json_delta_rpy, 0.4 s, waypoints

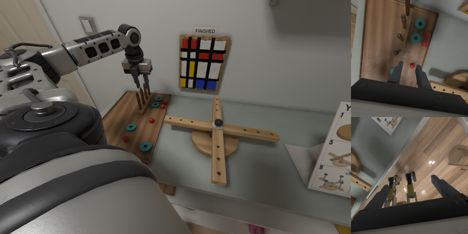R 363 -178 269, 0 0 -100, 0 -100 0, 110. L 332 579 194, 12 11 -99, 67 -74 0, 34. Base. Head 49 41. Camera 95 64 472, 49 57 -66, 76 -65 0

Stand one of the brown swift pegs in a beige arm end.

{"right": {"position": {"x": -0.7, "y": -0.9, "z": 0.0}}, "left": {"position": {"x": -19.0, "y": 46.9, "z": -20.2}, "rotation": {"roll": 0.4, "pitch": -0.5, "yaw": 2.0}}, "head": {"pan": -0.2, "tilt": 0.0}}
